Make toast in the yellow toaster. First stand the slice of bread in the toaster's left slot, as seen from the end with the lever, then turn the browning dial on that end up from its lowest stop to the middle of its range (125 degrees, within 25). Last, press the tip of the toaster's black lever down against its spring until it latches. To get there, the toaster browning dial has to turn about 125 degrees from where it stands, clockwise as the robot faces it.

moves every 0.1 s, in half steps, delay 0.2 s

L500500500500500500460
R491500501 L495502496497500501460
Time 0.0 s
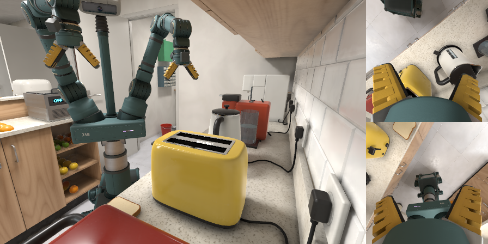C516 R416497396500600500404500472087e356443455 L500507447500600500596500528087e471439524

R480500500 L490506487493498501460
R456500501 L477514473483496504500
R432500501 L464522456473492506461
R415500500 L451528442466488509500
R409500500 L442534432460486513500
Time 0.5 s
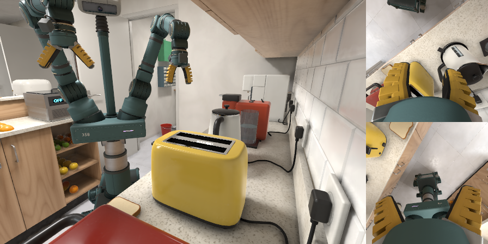C516 R410497396500600500404500472087e352442457 L496509442498600491595504530049e471439524

R407500499 L440538426461484516500
R409500500 L441540425462482518500
R404500500 L441542420463478521500
R406500501 L444542422467478521500
R413500500 L446542423469476522500
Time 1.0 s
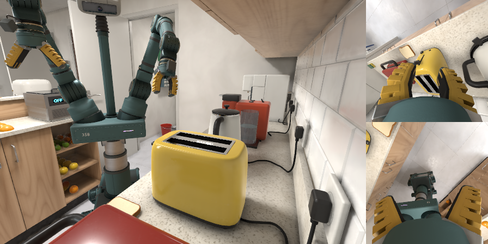C516 R385497396500600500404500472087e339439465 L481519424489590458588528538042e472439520

R424500500 L447544421470474524500
R441500501 L449548417471472527500
R461500501 L451552416474470526500
R481500498 L456554416477466527500
L458554415477464527500
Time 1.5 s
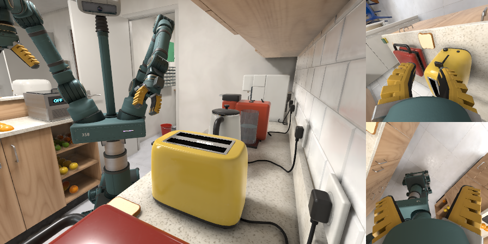C516 R365497397500600500404500472087e329439472 L467531403485573433569556546042e477443505

L460558411479462528500
L464560411479462528500
L470560413480460526500
L476564414483456525500e502590394
L480566415484456522500
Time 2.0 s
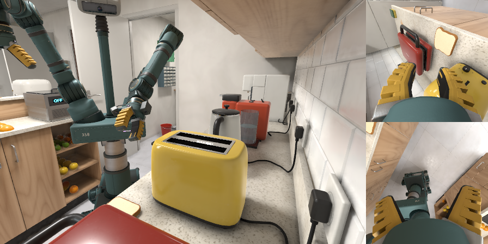C516 R364497396500600500404500472087e329439473 L457546380494557418536578551042e488460480

L487566418485454520500
L493568419486452518500
L501568422487452516500
L507562433488456512500
L508554445489462511500
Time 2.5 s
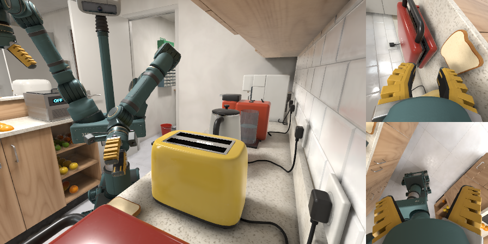C516 R364497396500600500404500472087e329439473 L454563358520546414500588547042e484484455

L508538460492472508500
L507526475494480504500
L504514486497488501500
hold
L501500498
